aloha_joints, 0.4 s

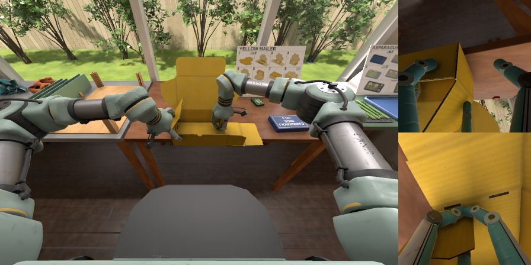R joints 93 20 -99 76 -115 98 72, 579 -105 762, 2 1 -100, -68 73 -1, 0, tips 0 -7 145, 5 2 146, -9 3 146. L joints 90 41 -87 126 -147 98 161, 506 127 824, 49 -15 -86, -17 95 -26, 109, tips 0 63 146, 54 -29 147, -57 -26 146. Torso joints 187. Base. Head 0 46. Camera 99 2 1225, 70 0 -72, 0 -100 0
[1.566, 0.716, -1.512, 2.195, -2.565, 1.707, 2.803, 0.77, 0.000, 0.063, 0.146, 0.054, -0.029, 0.147, -0.057, -0.026, 0.146, 1.632, 0.357, -1.736, 1.325, -2.013, 1.717, 1.252, 0.00, 0.000, -0.007, 0.145, 0.005, 0.002, 0.146, -0.009, 0.003, 0.146, 0.187, 0.000, 0.000, 0.000, 0.001, 0.803]

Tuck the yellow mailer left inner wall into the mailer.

[1.575, 0.630, -1.525, 2.091, -2.494, 1.750, 2.768, 0.78, 0.000, 0.064, 0.146, 0.051, -0.033, 0.147, -0.054, -0.036, 0.147, 1.602, 0.345, -1.748, 1.299, -2.016, 1.701, 1.239, 0.08, 0.000, 0.008, 0.137, -0.014, -0.008, 0.132, 0.015, -0.009, 0.132, 0.186, 0.000, 0.000, 0.000, 0.001, 0.803]
